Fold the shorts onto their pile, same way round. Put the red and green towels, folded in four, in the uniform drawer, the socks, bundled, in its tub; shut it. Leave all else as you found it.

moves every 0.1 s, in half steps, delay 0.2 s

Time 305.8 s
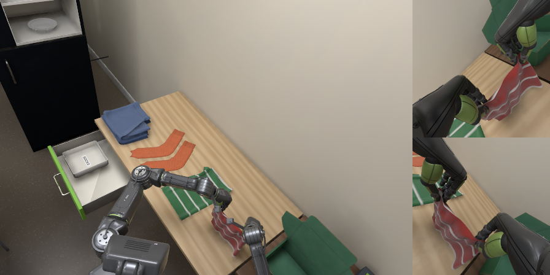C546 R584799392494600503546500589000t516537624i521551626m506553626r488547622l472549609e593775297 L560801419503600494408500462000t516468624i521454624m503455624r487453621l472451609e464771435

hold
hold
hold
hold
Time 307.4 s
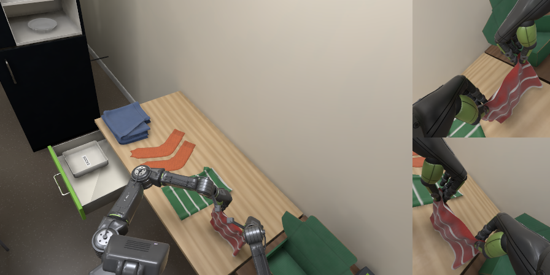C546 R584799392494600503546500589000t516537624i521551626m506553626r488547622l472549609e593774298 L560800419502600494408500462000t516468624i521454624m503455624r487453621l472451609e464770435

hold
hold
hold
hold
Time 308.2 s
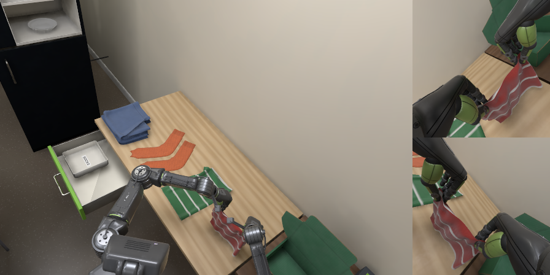C546 R584799392494600503546500589000t516537624i521551626m506553626r488547622l472549609e593775298 L560800419502600494408500462000t516468624i521454624m503455624r487453621l472451609e464770435

B464524497
L485494499 B456529496
B452532495
B451533494
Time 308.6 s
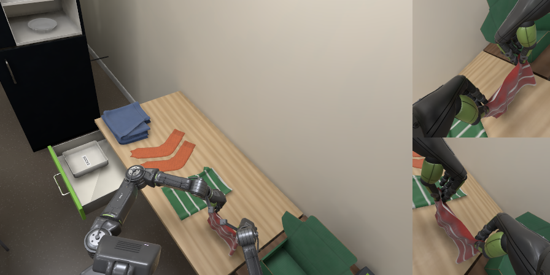C546 R574799389493600503547500588000t516537624i521551626m506553626r488547622l472549609e581774295 L549801417502600494407499463000t516468624i521454624m503455624r487453621l472451609e453770434

B453532495
B457529495
B465524496
B475517497
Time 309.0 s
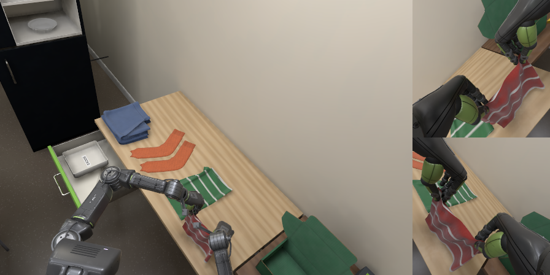C546 R549798384494600503548500588000t516537624i521551626m506553626r488547622l472549609e556774289 L524800412502600494407500464000t516468624i521454624m503455624r487453621l472451609e430770430

B487509499
B496505500
B499510499
B498520499
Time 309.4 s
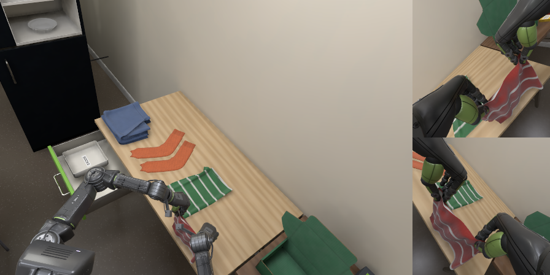C546 R534798381495600503549500587000t515537624i521551626m506553626r488547622l472549609e542775286 L511800409503600494406500465000t516468624i521454624m503455624r487453621l472451609e417770428

B496532498
B495542498
B494550498
B493555498
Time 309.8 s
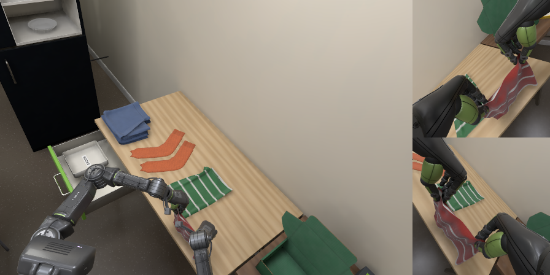C546 R532799385493600504549500587000t515537624i521551626m506553626r488547622l472549609e535775292 L508801414501600494406499465000t516468624i521454624m503455624r487453621l472451609e411770434

B492558497
B493559496
B493558497
B493555497
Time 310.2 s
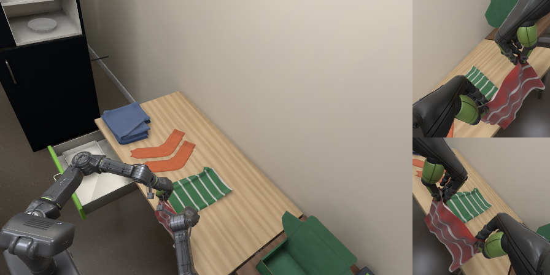C546 R513799402494600503550500587000t515537624i521551626m506553626r488547622l472549609e518775307 L489800430502600493406500466000t516468624i521454624m503455624r487453621l472451609e394770450

B493550498
B495543498
B496535498
B497525498
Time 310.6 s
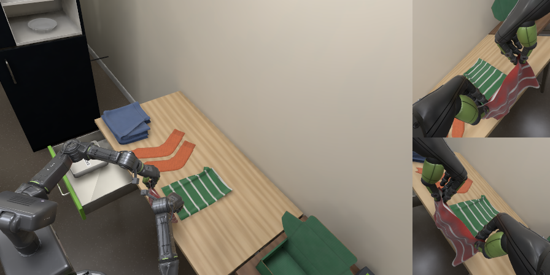C546 R495799417494600503550500586000t515537624i521551626m506553626r488547622l472549609e499775322 L472800446502600493406500467000t516468624i521454624m503455624r487453621l472451609e378770467

B498513499
hold
B500500500
B500501500
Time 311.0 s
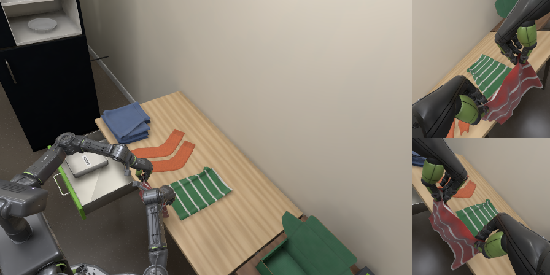C546 R487799425495600503551500586000t515537624i521551626m506553626r488547622l472549609e491775329 L464801454502600493405500467000t516468624i521454624m503455624r487453621l472451609e370770474

B500503500
B499504500
B499505500
B499506500
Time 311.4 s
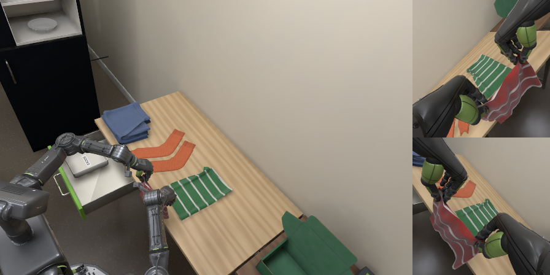C546 R487799424494600504551500586000t515537624i521551626m506553626r488547622l472549609e490775330 L464800453502600494405500467000t516468624i521454624m503455624r487453621l472451609e369770475

B500506500
B499506499
B499507499
B499508500
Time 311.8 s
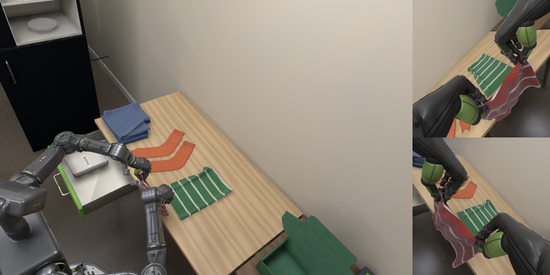C546 R485799426494600503551500586000t515537624i521551626m506553626r488547622l472549609e489775332 L462800455502600494405500467000t516468624i521454624m503455624r487453621l472451609e368770477

B499509500
B499509500
B499510499
B499510499
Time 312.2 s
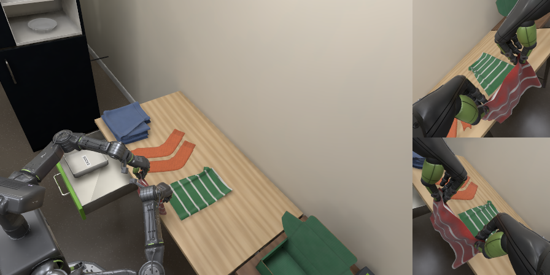C546 R483799429494600503551500586000t515537624i521551626m506553626r488547622l472549609e486775334 L460800457502600494405500467000t516468624i521454624m503455624r487453621l472451609e365770479

B499510499
B498510500
B498510500
B499511500
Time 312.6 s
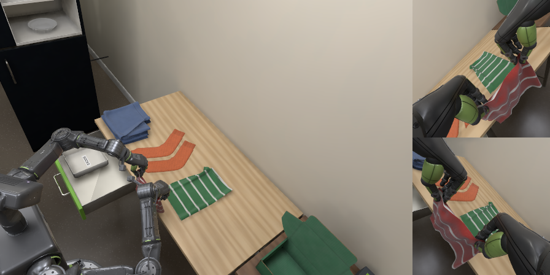C546 R480799431494600503551500586000t515537624i521551626m506553626r488547622l472549609e483775337 L457800460502600494405500468000t516468624i521454624m503455624r487453621l472451609e362770482

B499511499
B499510499
B499510499
B499510500
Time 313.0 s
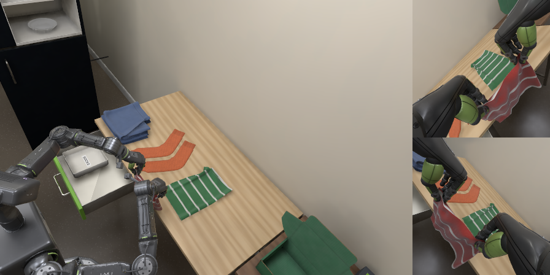C546 R476799434494600503551500586000t515537624i521551626m506553626r488547622l472549609e479775340 L453800463502600494405500468000t516468624i521454624m503455624r487453621l472451609e359770485

B498510500
B498509500
B499508499
B499508499
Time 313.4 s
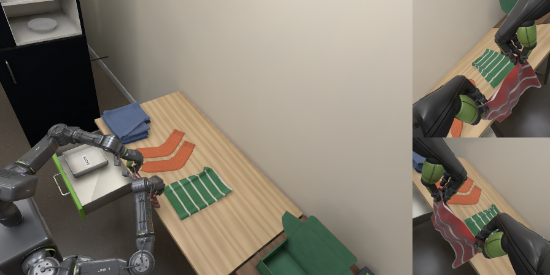C546 R473799437494600503551500586000t515537624i521551626m506553626r488547622l472549609e476775343 L450801466502600494405500468000t516468624i521454624m503455624r487453621l472451609e356770488

B499508500
B499507500
B500506500
B500505499
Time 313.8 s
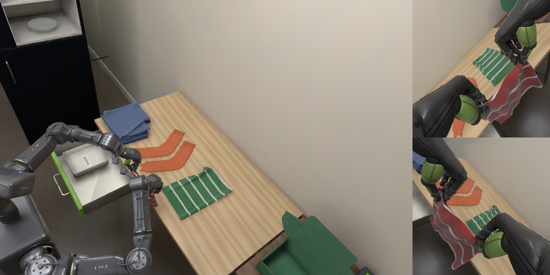C546 R471799440494600503552500586000t515537624i521551626m506553626r488547622l472549609e473775345 L448801469502600494405500468000t516468624i521454624m503455624r487453621l472451609e353770491

B499504500
B499503500
B500502500
B500502500
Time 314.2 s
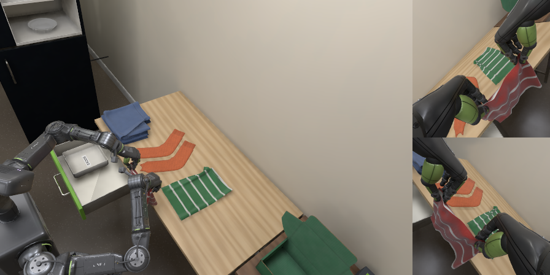C546 R469799441494600503552500586000t515537624i521551626m506553626r488547622l472549609e472775346 L446801470502600493405500468000t516468624i521454624m503455624r487453621l472451609e352770492

hold
hold
hold
hold
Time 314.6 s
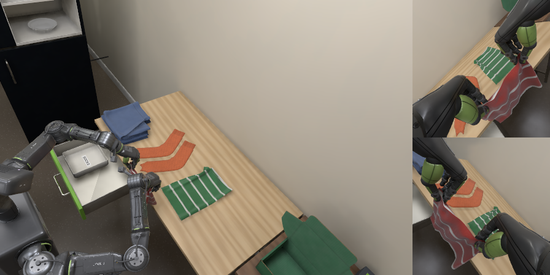C546 R469799442494600503552500586000t515537624i521551626m506553626r488547622l472549609e471775347 L445801471502600494405500468000t516468624i521454624m503455624r487453621l472451609e351770493

R499498497
L498498499
hold
hold
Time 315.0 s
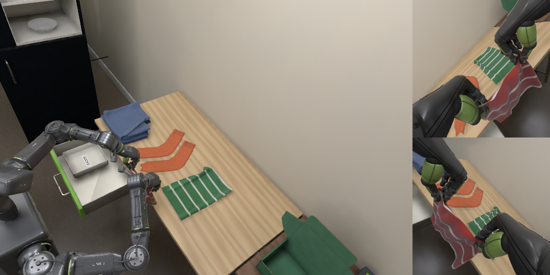C546 R468799442494600503552500586000t515537624i521551626m506553626r488547622l472549609e471775347 L446800471502600494405500468000t516468624i521454624m503455624r487453621l472451609e351770493

hold
hold
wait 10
B498502500
B497503500
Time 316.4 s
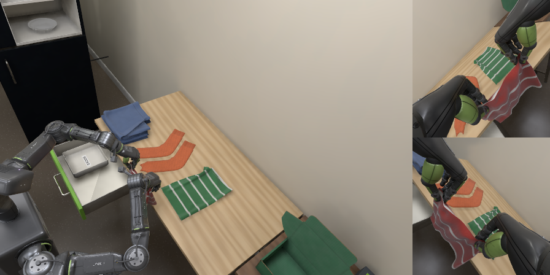C546 R469799442494600503552500586000t515537624i521551626m506553626r488547622l472549609e471775347 L446801471502600494405500468000t516468624i521454624m503455624r487453621l472451609e351770493

hold
hold
hold
hold
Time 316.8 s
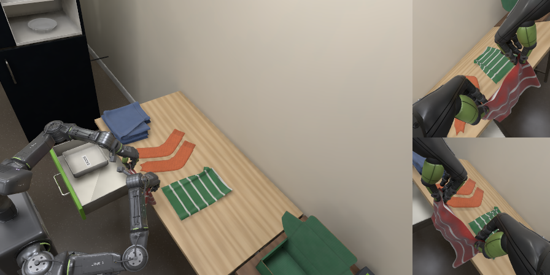C546 R467799442494600503552500586000t515537624i521551626m506553626r488547622l472549609e470775347 L444800471502600494405500468000t516468624i521454624m503455624r487453621l472451609e350770493

L499498497
hold
hold
hold
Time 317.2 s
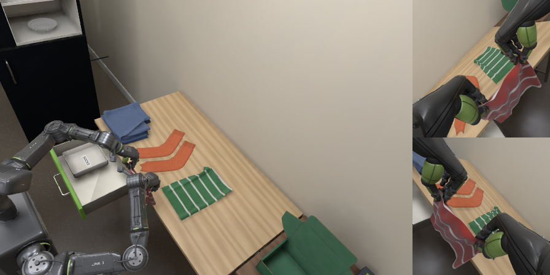C546 R468799442494600503552500586000t515537624i521551626m506553626r488547622l472549609e470775347 L445801471502600493405500468000t516468624i521454624m503455624r487453621l472451609e350770493

R498498499
hold
hold
hold
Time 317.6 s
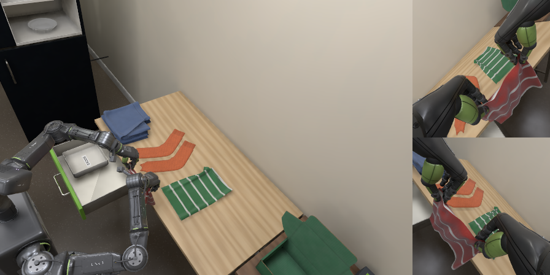C546 R467799442494600503552500586000t515537624i521551626m506553626r488547622l472549609e470775347 L445800471502600494405500468000t516468624i521454624m503455624r487453621l472451609e350770493

hold
hold
hold
hold
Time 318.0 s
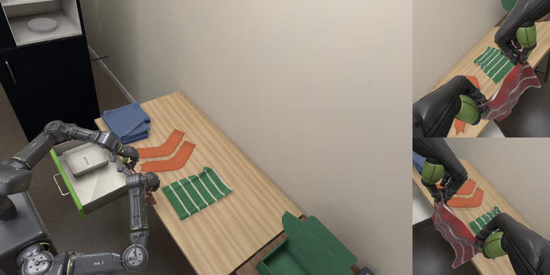C546 R467799442494600503552500586000t515537624i521551626m506553626r488547622l472549609e470775347 L445800471502600494405500468000t516468624i521454624m503455624r487453621l472451609e350770493

hold
hold
hold
hold
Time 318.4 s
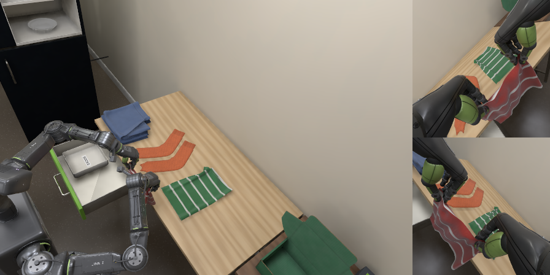C546 R467799442494600503552500586000t515537624i521551626m506553626r488547622l472549609e470775347 L445801471502600494405500468000t516468624i521454624m503455624r487453621l472451609e350770493

hold
hold
hold
hold
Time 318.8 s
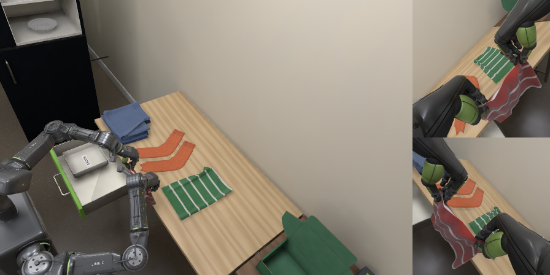C546 R467799442494600503552500586000t515537624i521551626m506553626r488547622l472549609e470775347 L445800471502600494405500468000t516468624i521454624m503455624r487453621l472451609e350770493

hold
hold
hold
hold
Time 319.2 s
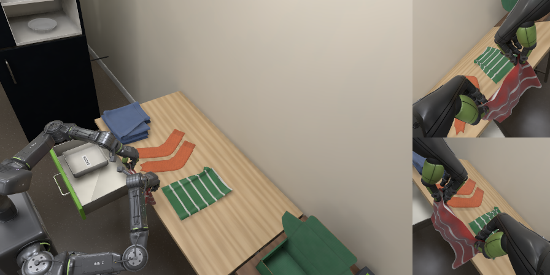C546 R467799442494600503552500586000t515537624i521551626m506553626r488547622l472549609e470775347 L445800471502600494405500468000t516468624i521454624m503455624r487453621l472451609e350770493

B501499507
B503497521
B505496537
B507494550
B508493560
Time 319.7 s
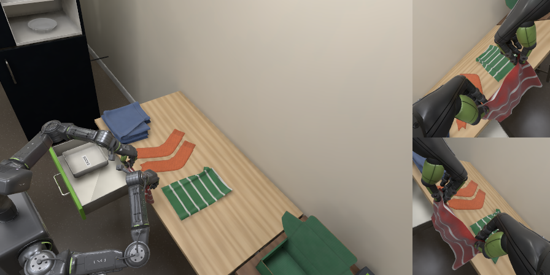C546 R465799447494600503548500588000t515537624i521551626m506553626r488547622l472549609e472775350 L441800474502600494407500464000t516468624i521454624m503455624r487453621l472451609e348770493

B509492566
B510492569
B510492569
B508493564
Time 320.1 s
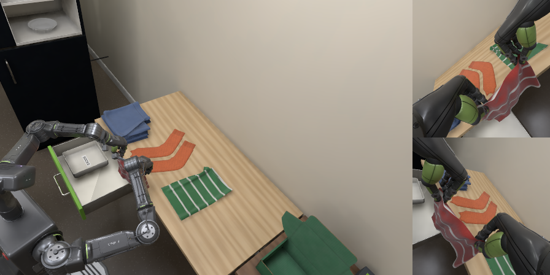C546 R454799467494600502531500595000t516537624i521551626m506553626r488547622l472549609e477775372 L425801490503600494415500447000t516468624i521454624m503455624r487453621l472451609e331770491

B507494555
B506495543
B504497529
B502499513
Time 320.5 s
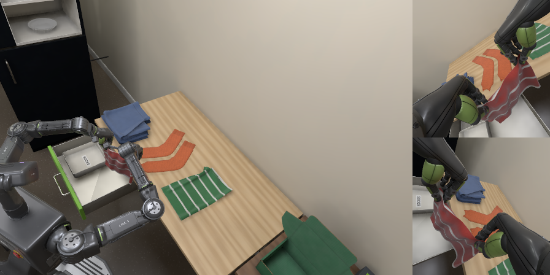C546 R439799485493600501513500599000t516537624i521551626m506553626r488547622l472549609e479775397 L406801502504600495426500433000t516468624i521454624m503454624r487453621l472451609e312770485

hold
hold
hold
hold
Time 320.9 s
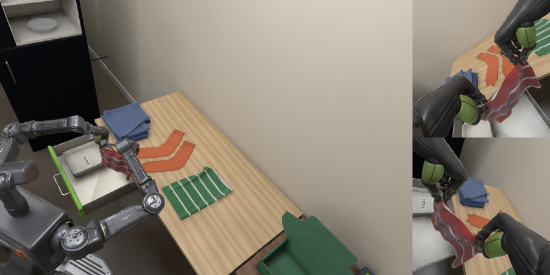C546 R435799488493600500509500600000t516537624i521551626m506553626r488547622l472549609e479775404 L402800504505600495429500430000t516468624i521454624m503454624r487453621l472451609e308770483

hold
hold
hold
hold
hold
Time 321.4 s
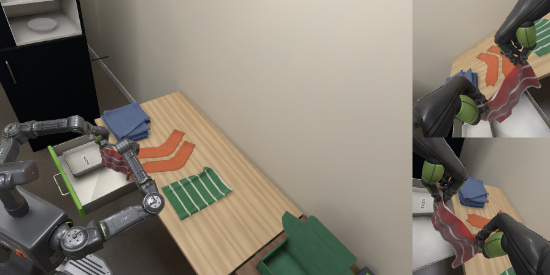C546 R435799488493600501509500600000t516537624i521551626m506553626r488547622l472549609e479775404 L402801504504600495429500430000t516468624i521454624m503454624r487453621l472451609e308770483

hold
hold
R492498498500504500500 L495500502500504500500
R483500499500510500500 L490502506500510500500
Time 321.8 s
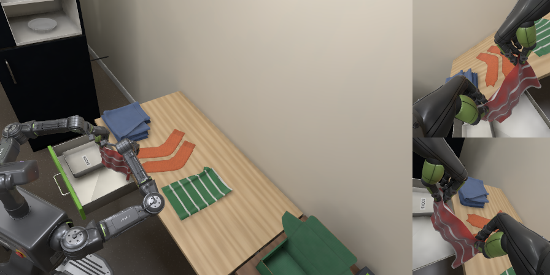C546 R435799488493600501509500600000t516537624i521551626m506553626r488547622l472549609e479775404 L402800504504600495429500430000t516468624i521454624m503454624r487453621l472451609e308770483

R472504498500514500500 L485504513500514500500
R467506500501518498500 L483504518500518500500
R463506498501520498500 L481506517500520500500
R463506498500520500500 L481506517501520498500
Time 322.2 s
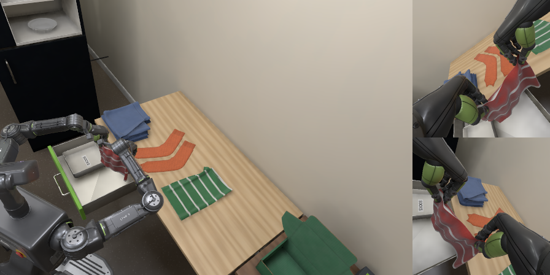C546 R431800488493600501517500598000t516537624i521551626m506553626r488547622l472549609e478775406 L400802506504600495423499436000t516468624i521454624m503454624r487453621l472451609e306771483

R463506498500520500500 L481506517501520498500
R465506499500520500500 L483506518500520500500
R465506499500520500500 L483506518500520500500
R465506499500520500500 L481506517500520500500
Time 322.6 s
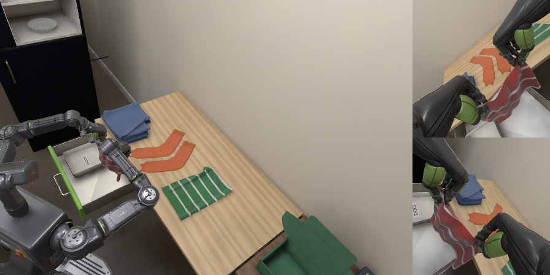C546 R423802488494600502533500595000t516537624i521551626m506553626r488547622l472549609e473774412 L396803511504600494414500449000t516468624i521454624m503454624r487453621l472451609e302774482

R465506499500520500500 L481506517502520501500
R466506497500518500500 L483506517502518501500
R472504498501514498500 L488504512500514500500
R481502498500512500500 L492502507500510500500
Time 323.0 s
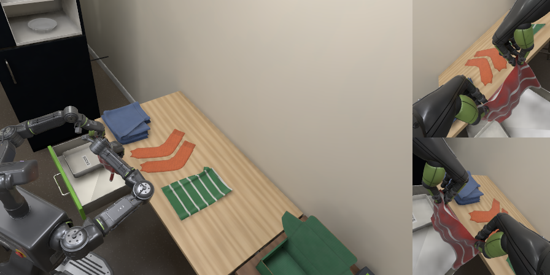C546 R415804489494600503546500589000t515537624i521551626m506553626r488547622l472549609e466774418 L392805515502600494407500463000t516468624i521454624m503455624r487453621l472451609e301776482

R492500498 L496500503500506500500
hold
R502498496
hold
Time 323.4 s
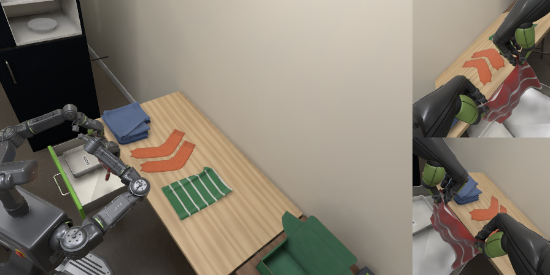C546 R412805489494600503553500585000t515537624i521551626m506553626r488547622l472549609e462774421 L390806517502600493405500469000t516468624i521454624m503455624r487453621l472451609e300777482

hold
hold
hold
hold
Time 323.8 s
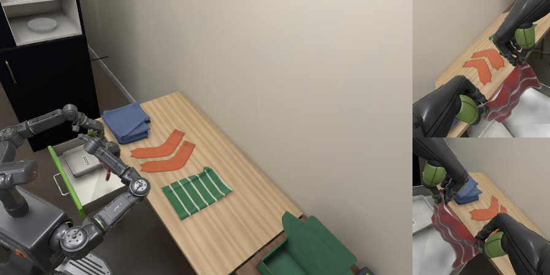C546 R412805489494600503552500585000t515537624i521551626m506553626r488547622l472549609e462774421 L390806517502600493405500469000t516468624i521454624m503455624r487453621l472451609e301777482

hold
R502506496 L499504497
R502514496e504504497 L499514497
R501524498e504504497 L502524496
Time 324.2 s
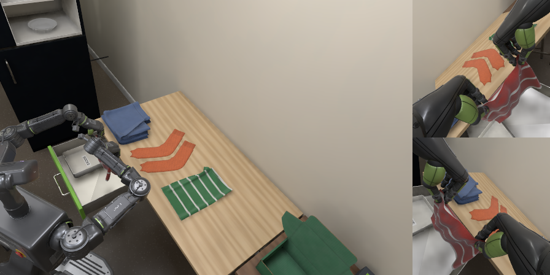C546 R412805489494600503552500585000t515537624i521551626m506553626r488547622l472549609e462774421 L390806517502600493405500469000t516468624i521454624m503455624r487453621l472451609e301777482

R503528499e501516498 L504528497
R503532499e501522498 L503532499
R504532500e501518498 L504532500502500501500
R505534498 L504534500
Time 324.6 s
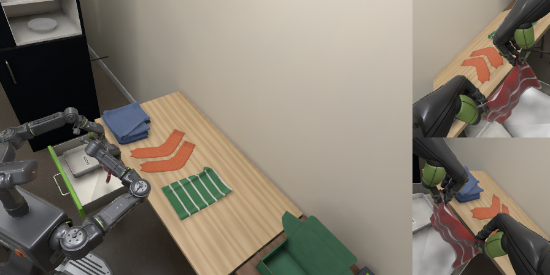C546 R412811489494600503552500585000t515537624i521551626m506553626r488547622l472549609e463776421 L390812517502600493405500469000t516468624i521454624m503455624r487453621l472451609e300779481

R504530500503500499500 L506530501
R506532501 L506530501
R506532501 L505530503
R508532502 L505532503
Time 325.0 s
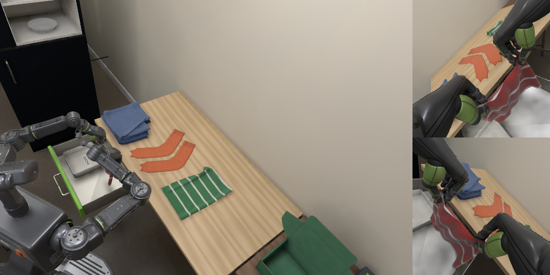C546 R413818490495600504552500585000t515537624i521551626m506553626r488547622l472549609e463781420 L391820518502600494405500469000t516468624i521454624m503455624r487453621l472451609e300783481

R509530504 L507530503e511510501
R513528506 L513528506e517508501
R516526508 L516524508e523510502
R517524510 L517526510e525508503
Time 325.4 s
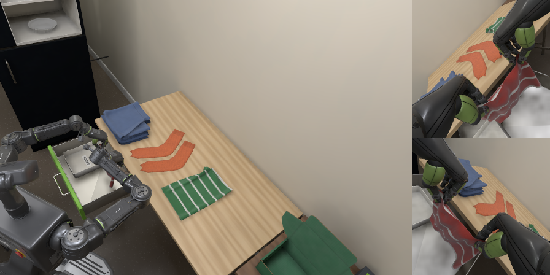C546 R415826491495600504552500585000t515537624i521551626m506553626r488547622l472549609e464785419 L392827519502600494405500469000t516468624i521454624m503455624r487453621l472451609e302786481

R517526510 L516524512e525508503
R515526509 L515524509e526514501
R514526507 L513528506
R509528504 L507530503
